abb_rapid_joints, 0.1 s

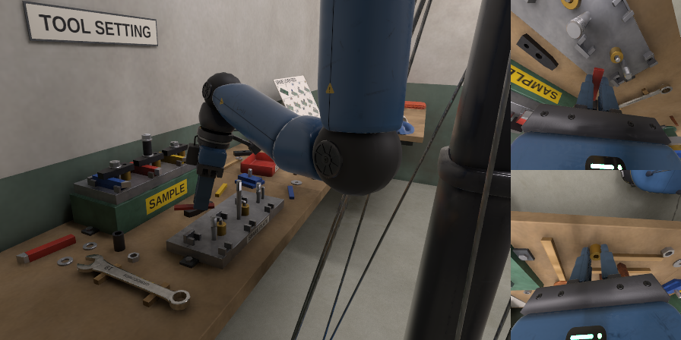R joints 70 -4 96 15 -91 -84, 249 -507 23, 24 7 -97, -26 97 0, 21. L joints -30 -13 115 -11 -98 64, 357 107 85, 17 13 -98, -60 80 0, 15. Torso joints 826. Base. Camera -16 622 375, 41 -85 -33, -89 -45 3
T_ROB_R: MoveAbsJ [69.7,-4.4,96.3,14.7,-90.6,-84.3], vmax, fine, tool0;
T_ROB_R: g_MoveTo 21.0;
T_ROB_L: MoveAbsJ [-29.8,-12.6,115.5,-11.3,-97.7,64.5], vmax, fine, tool0;
T_ROB_L: g_MoveTo 14.9;
Set_torso [826.4];
Set_base [0.0,0.0,0.0];

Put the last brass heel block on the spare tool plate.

T_ROB_R: MoveAbsJ [69.9,-4.6,96.4,15.1,-90.3,-84.6], vmax, fine, tool0;
T_ROB_R: g_MoveTo 13.0;
T_ROB_L: MoveAbsJ [-34.4,-18.0,120.7,-10.0,-95.4,53.0], vmax, fine, tool0;
T_ROB_L: g_MoveTo 9.0;
Set_base [0.1,-0.1,0.0];
